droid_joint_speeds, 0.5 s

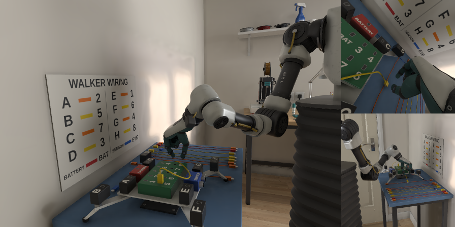R joints 22 5 88 -33 -96 46, 473 -373 72, -20 -12 -97, 51 -86 0, 9, tips 15 30 124, 15 64 126, 6 44 75, -10 40 66, -22 39 59. Torso joints 368. Base. Camera 881 144 324, -59 -79 -16, -80 60 -4

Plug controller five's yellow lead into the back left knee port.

[-0.06, 0.01, -0.06, 0.01, 0.10, 0.07, 0.90, 0.000, 0.000, 0.000, 0.000, 0.000, 0.000, 0.000, 0.000, 0.000, 0.000, 0.000, 0.000, 0.000, 0.000, 0.000, 0.000, 0.000, 0.000, 0.000]
